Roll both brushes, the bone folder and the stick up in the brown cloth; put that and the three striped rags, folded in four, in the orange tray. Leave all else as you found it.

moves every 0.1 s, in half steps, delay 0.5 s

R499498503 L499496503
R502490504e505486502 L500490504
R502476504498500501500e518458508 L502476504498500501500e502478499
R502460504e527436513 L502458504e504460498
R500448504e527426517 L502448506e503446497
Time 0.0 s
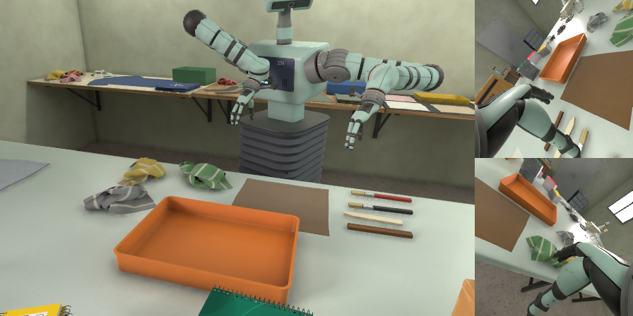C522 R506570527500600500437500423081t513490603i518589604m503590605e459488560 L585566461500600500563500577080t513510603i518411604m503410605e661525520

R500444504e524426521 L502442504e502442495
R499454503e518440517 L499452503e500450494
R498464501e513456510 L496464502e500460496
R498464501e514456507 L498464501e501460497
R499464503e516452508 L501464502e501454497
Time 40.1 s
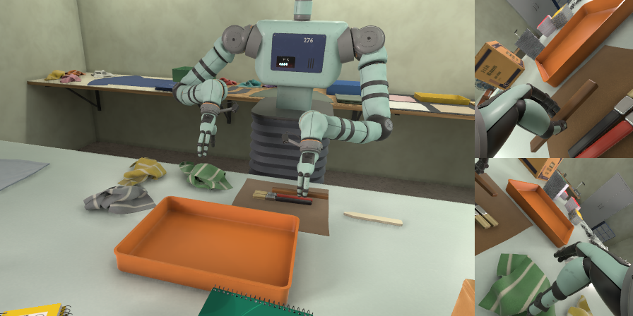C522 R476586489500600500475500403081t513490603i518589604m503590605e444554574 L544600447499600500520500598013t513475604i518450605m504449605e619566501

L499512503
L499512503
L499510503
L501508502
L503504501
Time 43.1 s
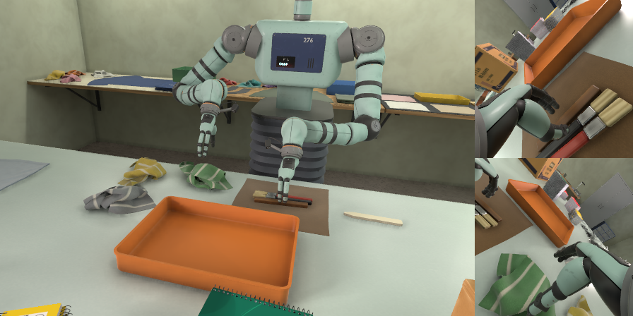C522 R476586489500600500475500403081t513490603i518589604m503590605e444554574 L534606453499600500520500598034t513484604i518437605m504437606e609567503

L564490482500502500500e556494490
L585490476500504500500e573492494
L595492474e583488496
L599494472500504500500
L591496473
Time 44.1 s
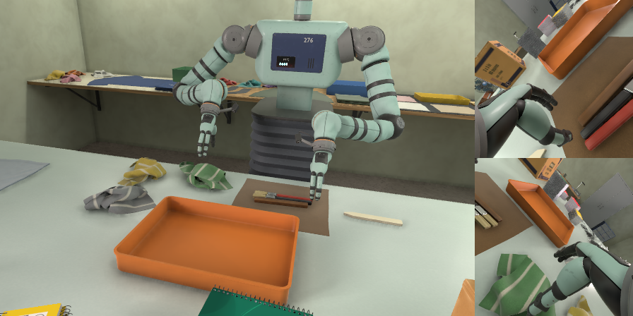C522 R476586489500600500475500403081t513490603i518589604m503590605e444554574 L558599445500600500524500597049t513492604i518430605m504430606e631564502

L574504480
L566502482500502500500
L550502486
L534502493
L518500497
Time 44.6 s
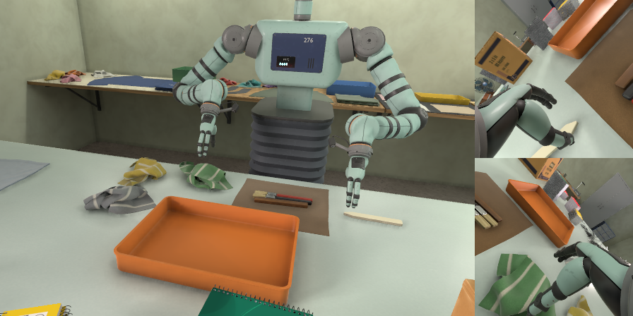C522 R476586489500600500475500403081t513490603i518589604m503590605e444554574 L581600439500600500527500596059t513496604i518425605m504424606e649557504

hold
hold
L499496503
hold
Lt500502500i499498500m500505499
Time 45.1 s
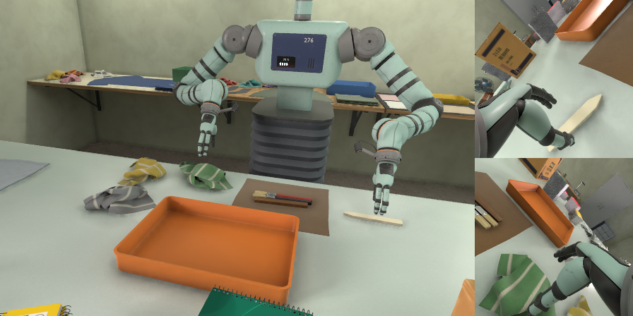C522 R477586489500600500475500403081t513490603i518589604m503590605e444554574 L597602434500600500529500596059t512497604i518425605m504424606e659550505

Lt500506500i498493500m500519492
Lt500510500i496489499m501535474
Lt500511499i496489498m501532462
Lt500508499
hold
Lm500502494
Lm501500496
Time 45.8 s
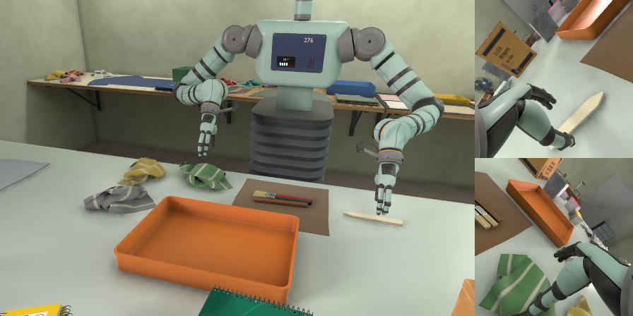C522 R477586489500600500475500403081t513490603i518589604m503590605e444554574 L598602434500600500529500596059t512499604i517422606m504431604e660550506

Lt500498501i499507502
L501498502t500493501i499513495
L501502502t501490498i500516490
L501504502t500488494i500512487
L498506501i501509491
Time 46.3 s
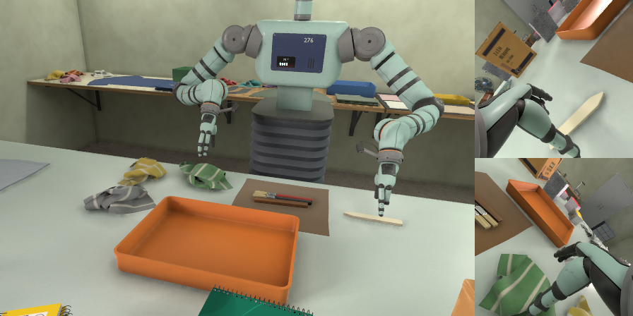C522 R477586489500600500475500403081t513490603i518589604m503590605e444554574 L598602434500600500529500596060t512510603i513411604m505463565e660550506

L498508501i501508496
L501508502t501500490i500503499
L501508502t500499488i500503500
L501510502t500492491i500502500
L501510502t500493497i500501500
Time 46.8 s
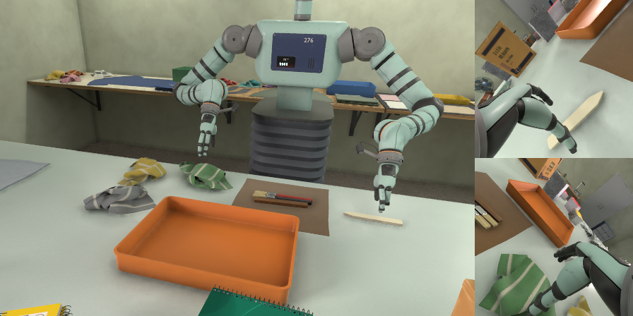C522 R477586489500600500475500403081t513490603i518589604m503590605e444554574 L598602434500600500529500596042t512501602i513429595m506463563e660550506

L501510502t500499500i501504499m500500499
L501508502t500503500i500501500
L499508503t500499498
L499506503
L501506502i500499500m500500501
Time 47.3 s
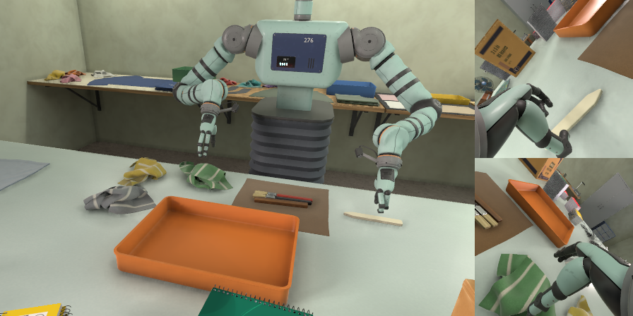C522 R477586489500600500475500403081t513490603i518589604m503590605e444554574 L598606434500600500529500596029t513491593i513436592m506463563e659551506

L501504502t501497499
Lt501496499i501504499m500500499
L501498502t500498500i500499500m499500500
Lt500498500i500502500
Li499498500m500500501
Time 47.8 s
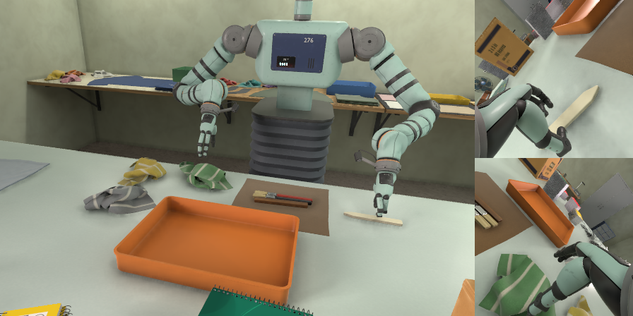C522 R477586489500600500475500403081t513490603i518589604m503590605e444554574 L597609434500600500529500596025t513488591i514438592m506463562e658553507

hold
hold
L498500501t500501500
L500502500
L501504502
L501508502
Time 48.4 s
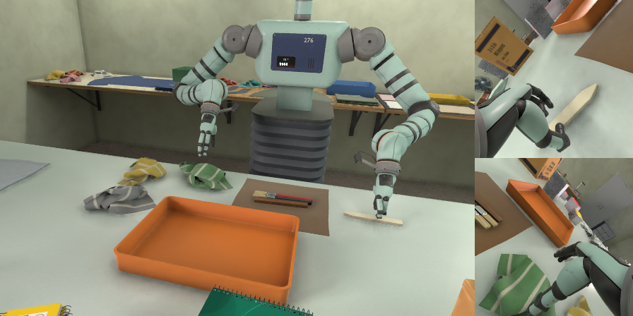C522 R476586489500600500475500403081t513490603i518589604m503590605e444554574 L598610434500600500529500596020t513483590i514438591m505463563e658553507

L500510500
L500510500
L501508502
L501506502
L501504502
L499502503
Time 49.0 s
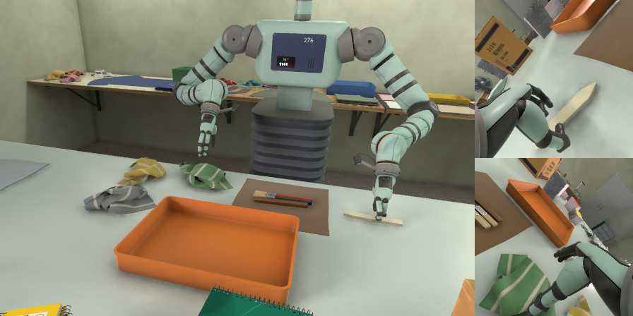C522 R476586489500600500475500403081t513490603i518589604m503590605e444554574 L597611434500600500529500596021t513484590i514437591m505463563e657554507

L499500503
hold
L500498500
hold
hold
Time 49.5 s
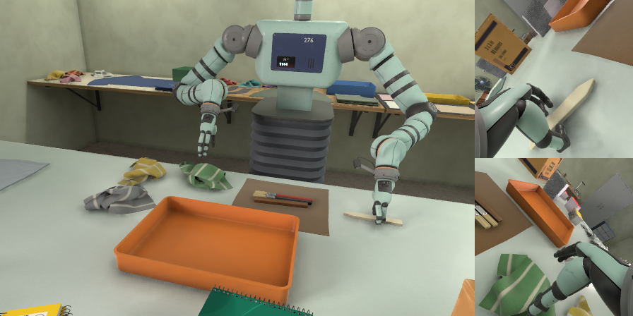C522 R476586489500600500475500403081t513490603i518589604m503590605e444554574 L598614434500600500529500596021t513484590i514437591m505463563e656554507

hold
L501498502
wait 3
L501498502
hold
L499498503t500497500i500502500
Lt501495500i501505500
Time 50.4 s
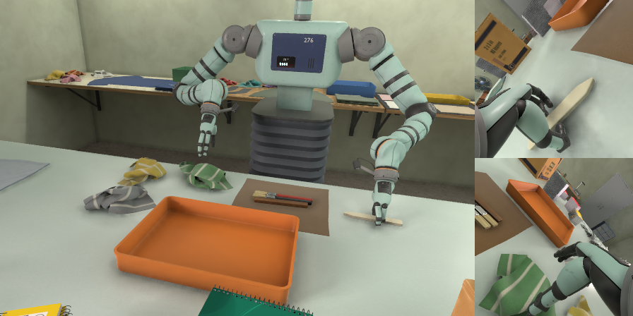C522 R476586489500600500475500403081t513490603i518589604m503590605e444554574 L597615434500600500529500596021t513484590i514437591m505463563e656555507

L501498502
Li501505500
Lt500498500i500504500
Li500504500
Lt500498500i500504500
Lt501497500i501504500
Lt500501500i500501500
Lt500498499i500502499m500500498
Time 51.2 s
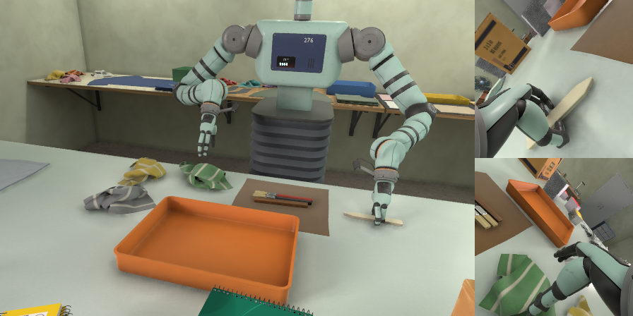C522 R476586489500600500475500403081t513490603i518589604m503590605e444554574 L597615434500600500529500596014t514480590i515442591m505463563e656555507

Lt500496498i500504498m500500497
L501500502
Lt500495498i501505498m500500497
Lt500496499
Lm500500497
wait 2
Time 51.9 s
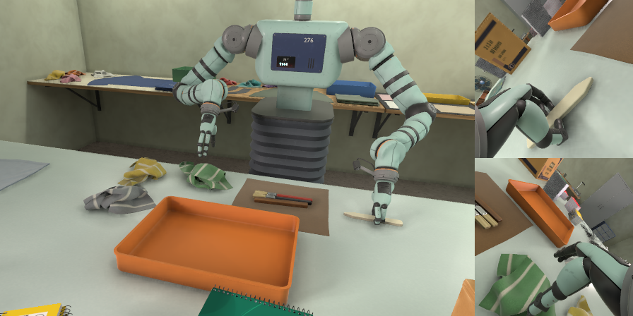C522 R476586489500600500475500403081t513490603i518589604m503590605e444554574 L597615434500600500529500596010t514477590i515446591m505463560e656555507

L500490500m500500498
L500482500
L499480503
L499480503m500500498
L501480502
L501478502
L501480502
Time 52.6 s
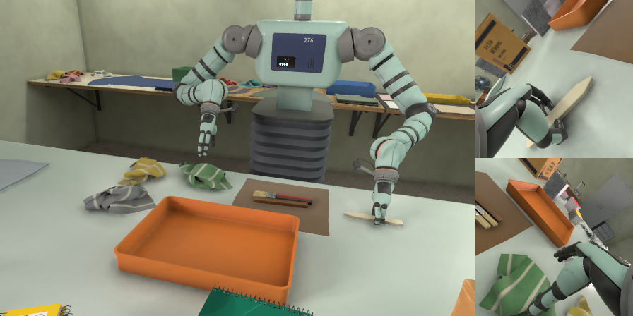C522 R476586489500600500475500403081t513490603i518589604m503590605e444554574 L598615434501600500529500596009t514477591i515446591m505463556e656555507

L500482500
L500488500
hold
L501496502
hold
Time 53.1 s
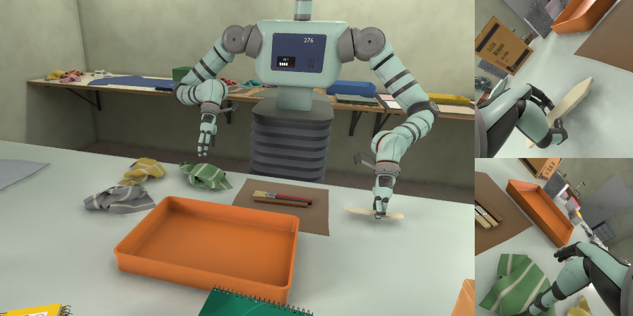C522 R477586489500600500475500403081t513490603i518589604m503590605e444554574 L597610434500600500529500596009t514477591i515446591m505463554e657553507

L497496503
L486494508
L472490511501500502500
L457486518
L445484523500498500500
L435484525
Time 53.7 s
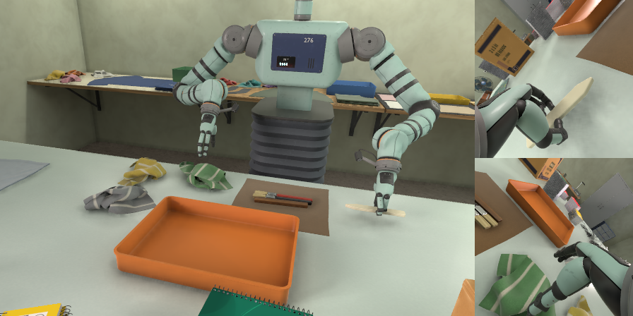C522 R476586489500600500475500403081t513490603i518589604m503590605e444554574 L598608434500600500529500596009t514477591i515446591m506463554e658553507

L431484526500498500500
L428486530500498500500
L426488530500498500500
L427490528498498501500e445524497
L428494530500496500500e443520498
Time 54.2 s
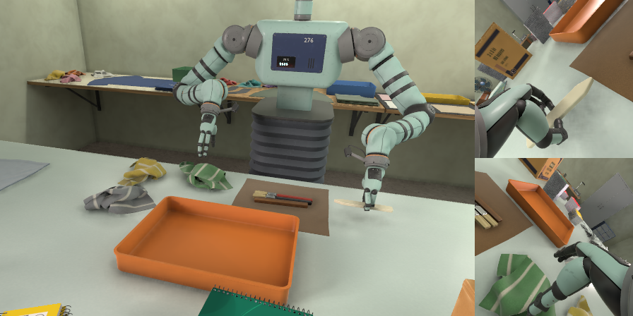C522 R477586489499600500475500403081t513490603i518589604m503590605e444554574 L588606437500600500528500596009t514477591i515446591m506463554e653556506

L422498532
L417500534500498500500
L415504535498498501500
L417506534498496501500
L430506531e439508504
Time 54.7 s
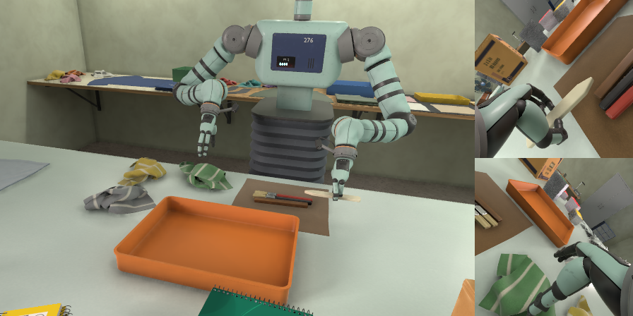C522 R476586489500600500475500403081t513490603i518589604m503590605e444554574 L568603444500600500526500597009t514477591i515446591m506463554e639564506

L447506524e456502499
L469506513
L487506505501500502500
L497510503
L499510503
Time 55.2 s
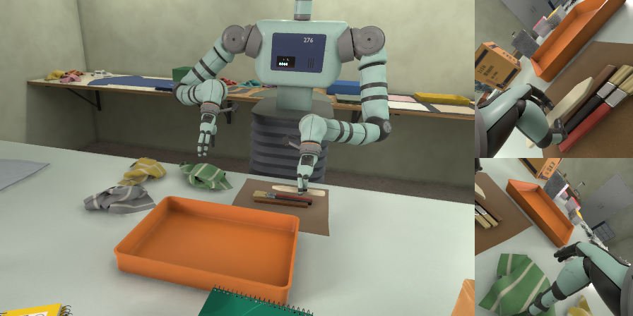C522 R476586489500600500475500403081t513490603i518589604m503590605e444554574 L545604453500600500523500597009t514477591i515446591m506463554e619569508

L501510502
L501510502
L501508502
L501506502
hold
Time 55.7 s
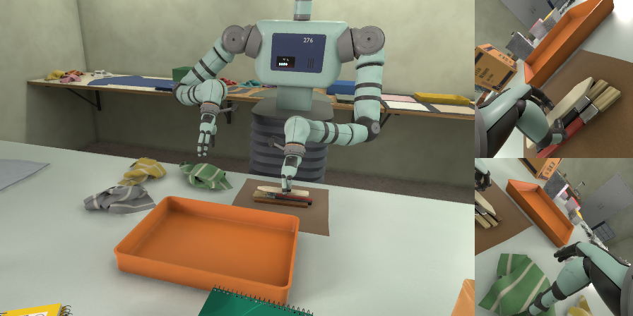C522 R476586489500600500475500403081t513490603i518589604m503590605e444554574 L537607457500600500522500598009t514477591i515446591m506463554e612569508

hold
hold
Lt500498499i500503499
Lt500500499i500501500
Lt500501500i500499500
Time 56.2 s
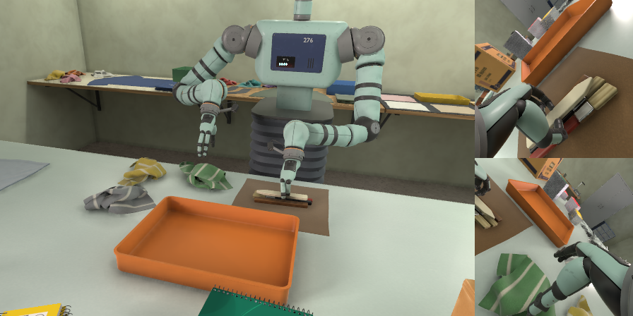C522 R476586489500600500475500403081t513490603i518589604m503590605e444554574 L536611457499600500522500598009t514477591i515446591m506463554e612569508

Lt500502500i500498500
Lt500503500i500498499
Lt500503500i500497499
Lt499506500i499493500m500501503
Lt499504500m500500505
Lm500501506
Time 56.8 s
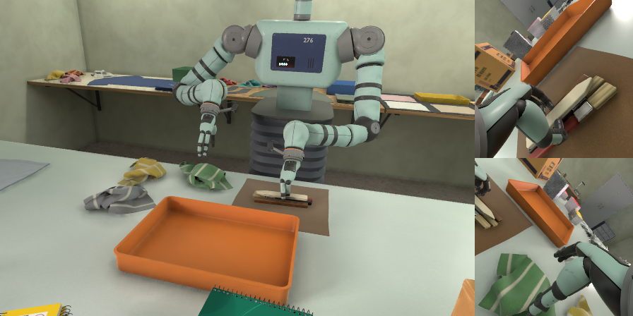C522 R476586489500600500475500403081t513490603i518589604m503590605e444554574 L536611457499600500522500598011t514478590i515445592m506463554e612570508

Lm500500505
Lm500500504
hold
hold
hold
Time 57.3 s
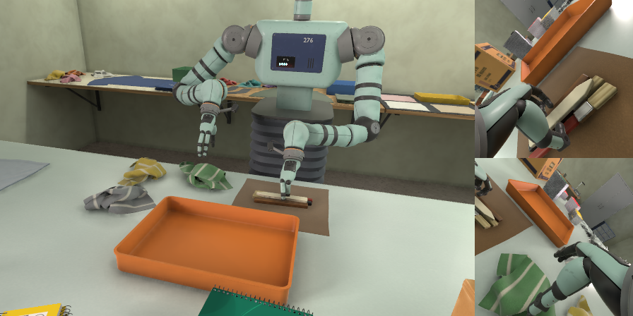C522 R476586489500600500475500403081t513490603i518589604m503590605e444554574 L536611457499600500522500598020t514484590i514438592m506463557e612570508

hold
hold
L500490500t499505500i499495500
L502482499t499508502i499492501
L502478499
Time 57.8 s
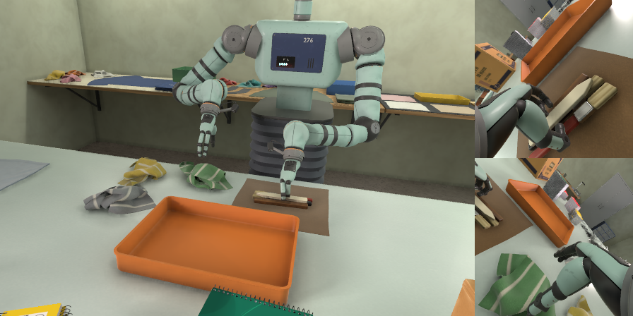C522 R476586489500600500475500403081t513490603i518589604m503590605e444554574 L536611457499600500522500598021t513484590i514437592m505464562e612570508

L503476501t500504501
L503476501
L507478501t500503503i500497504e502498495
L522482511t500507508i500491510e522498495
L541486522t501509511i500494511e542502507
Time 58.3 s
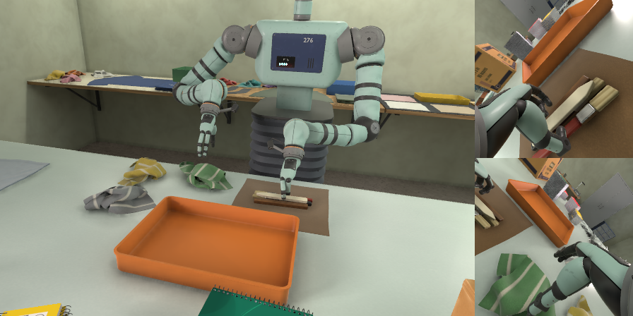C522 R476586489500600500475500403081t513490603i518589604m503590605e444554574 L536608457499600500522500598029t513489591i513432592m505464562e612569508

L563486532499502498500t500507508e557508524
L578488542i500498503e571508536
L583490544500502500500
L581490545t500501500i500498500
L567492537501502497500
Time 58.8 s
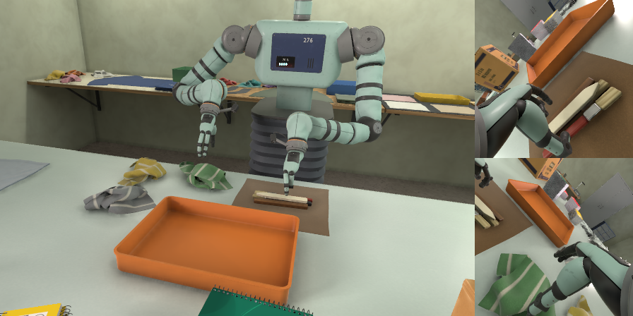C522 R476586489500600500475500403081t513490603i518589604m503590605e444554574 L540603458499600500522500597040t513496598i512423600m505464562e613569508

L550496527
L528498515
L510498504
hold
hold
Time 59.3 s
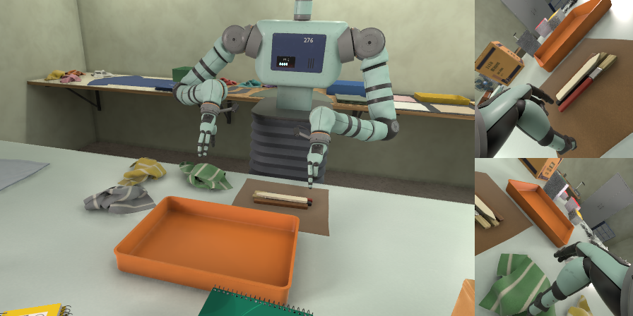C522 R476586489500600500475500403081t513490603i518589604m503590605e444554574 L560601469499600499524501597047t513502604i512419605m505464562e633571518

hold
Lt500501500i501499500m500500504
Lt500503501i503496501m499498518
Lt500506500i504493500m498481535
Lt500507499i504494499m498453537
Lt500505499m499455524
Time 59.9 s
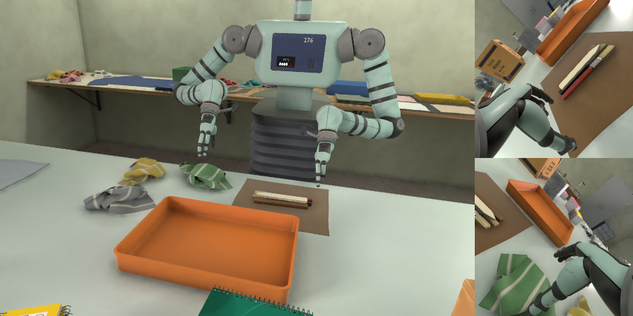C522 R476586489500600500475500403081t513490603i518589604m503590605e444554574 L565601471501600500525500597048t513502603i512419605m505464562e639570521

Lm500468508
Li501499500m500484500
hold
hold
hold
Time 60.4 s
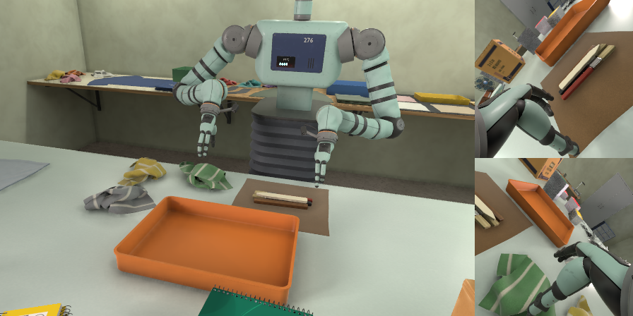C522 R476586489500600500475500403081t513490603i518589604m503590605e444554574 L565601471501600500525500597072t513508603i517412604m503435603e639570521

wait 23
R513498501t500505501i500495501m500494500 Lt500489501i500508501m500506500
R524500501t500511501i500489501m500489500 L501500502t500483501i500513501m500511500
R534502499t500511501i500488501m500488500 L502500504t500484501i500513500m500512500
R540504498t500512500i500488500m500488500 L502500504t500486500i500511500m500512500
R545508499t500511500i500489500m500488500 L502500504t500487500i500512500m500512500
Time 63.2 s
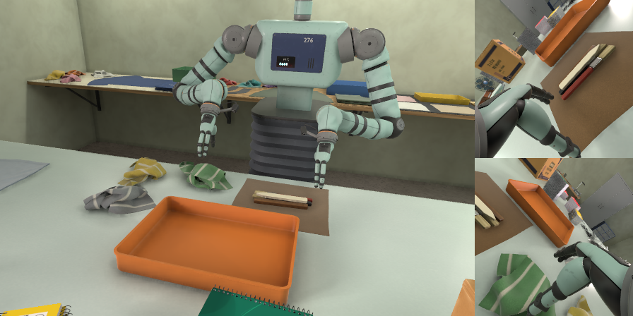C522 R476586489500600500475500403081t513490603i518589604m503590605e444554574 L565601471501600500525500597080t513511603i518411604m503411605e639570521

R549508499t500512500i500489500m500488500 L502500504t500494500i500512500m500512500
R554508499t500508500 L502502504t500496500i500505500m500511500
R553510498t500512499i500494499m500497499 L502504504t500497500i500504500m500505500
R553512498t500500499i500498500m500498500 L500504504m500503500
R552514500t500503500i500497500m500496500 L500502504501502502500t500499500
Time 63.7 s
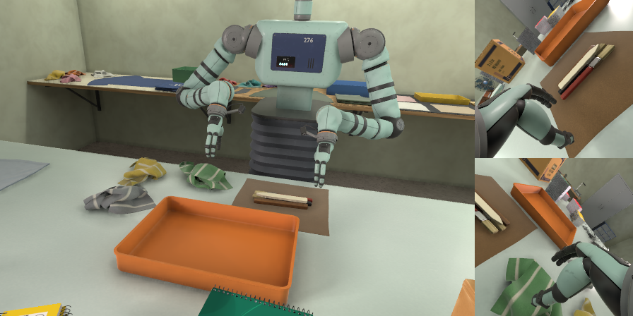C522 R483587488500600500475500403062t513502605i518576606m503577605e448558571 L565601472501600500525500597055t513493604i518426605m503424605e639570522

R549514499t501513498i500490499m500494500e529516486 L500502504t500495499i500505499m500503499
R545514499t500501500i500498500m500499500 L500504504t500499500i500501500m500501500
R539514499t500508499i500495499m500497499 L502504504t500496500i500503500m500501500
R534514499t499495501i500504500m500501500 L502504504t500501501i500498501m500499501e503498497
R529514501 L499504503e502498495
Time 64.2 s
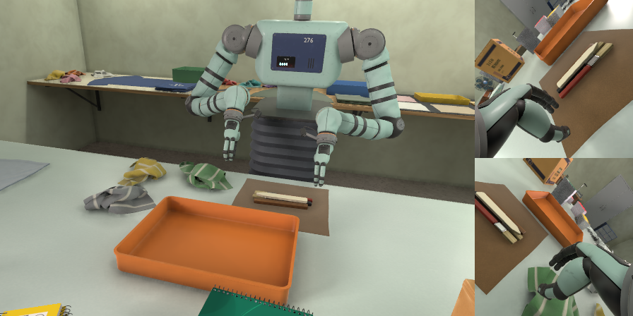C522 R497590488499600500475500403036t513516604i518564605m504565605e459566567 L565603472501600500524500597035t513484604i518437605m503437605e640570522

R524518501t500495501 L499504503t500502500i500498500e501498497
R522522500 L500504504
R522526500 L500506504
R520528501 L500508504
R520526501 L500508504
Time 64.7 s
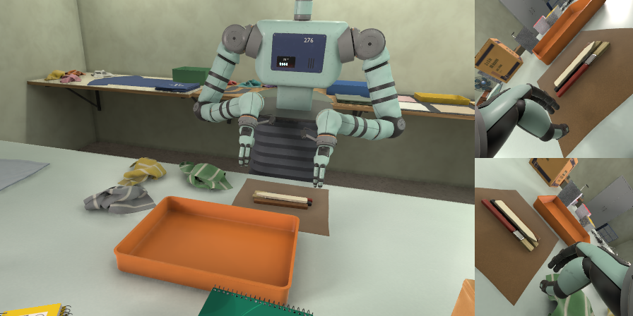C522 R509595487499600500475500403025t513522604i518558605m504561605e467570564 L565604473500600500525500597029t513481604i518440605m503439605e641569522

R518524501 L499506503
R513522501 L501504502
R509516501 L501502502
R505510502 L500502504
R503504503
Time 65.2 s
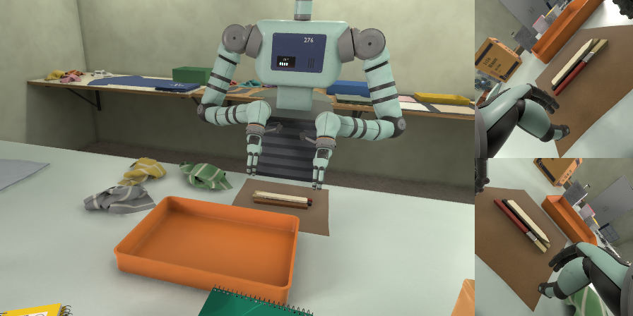C522 R515603486499600500475500403032t513517605i518562605m504562605e471571563 L565607473500600500525500597032t513483604i518438605m503438606e641569522

hold
hold
R500498500 L500498500
R498500501 L500500500
R498502501e491496495 L500502500
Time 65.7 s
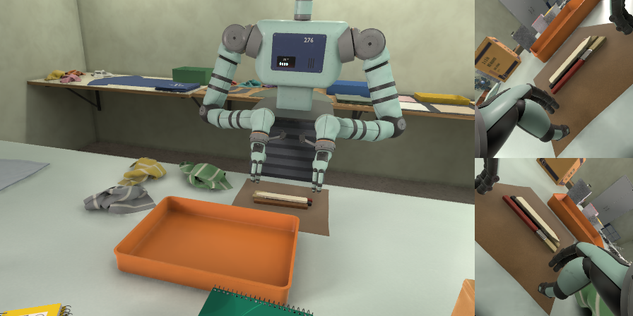C522 R518609486499600500475500403032t513517605i518562605m504562605e473572562 L565609474500600500525500597032t513483604i518438605m503438606e641569522

R500502500 L500502500
R500502500 L500502500497498499500
R499502503 L500502500
R499502503 L498502501500500500500
R501500502499500498500
R500498500
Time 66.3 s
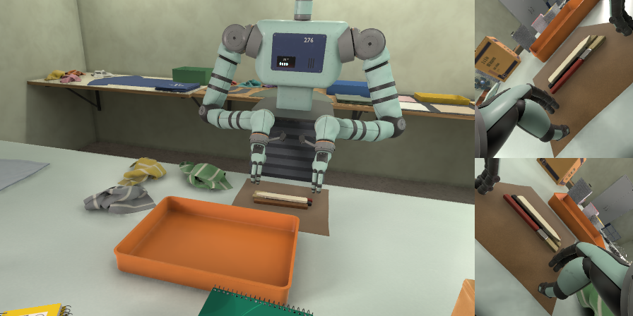C522 R518609486500600500475500403032t513517605i518562605m504562605e472572562 L564609474500600500525500597032t513483604i518438605m503438606e641569522

L501498502
hold
R501498502
hold
R501498502 L501498502
